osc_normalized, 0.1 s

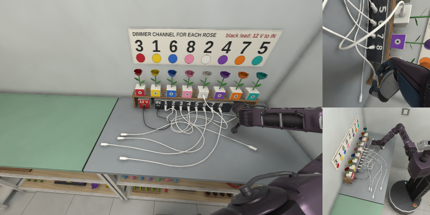R 362 -589 80, -12 -74 -67, 99 -15 -1, 2, tips 15 28 90, 16 48 92, 6 37 56, -8 33 50, -18 33 46. Base. Camera 126 -36 543, 67 -29 -68, -39 -92 0

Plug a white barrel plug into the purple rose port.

[0.021, 0.053, 0.042, -0.006, 0.018, 0.111, 1.00, 0.006, 0.012, -0.006, 0.005, -0.007, -0.006, 0.000, 0.000, 0.000, 0.000, 0.006, -0.008, 0.000, 0.000, 0.000, 0.000, 0.000, 0.000]
